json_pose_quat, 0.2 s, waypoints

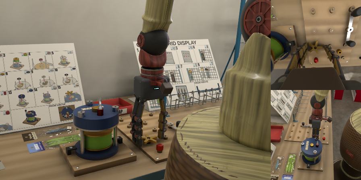R 316 -231 35, 0 0 -100, -64 -77 0, 68. Camera 84 472 385, 36 -89 -28, -93 -38 2
{"arm": {"position": [0.316, -0.231, 0.035], "rotation": [0.001, 0.939, -0.343, 0.000], "gripper": 0.068}}

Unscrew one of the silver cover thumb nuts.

{"arm": {"position": [0.317, -0.231, 0.049], "rotation": [0.001, 0.940, -0.340, 0.001]}}
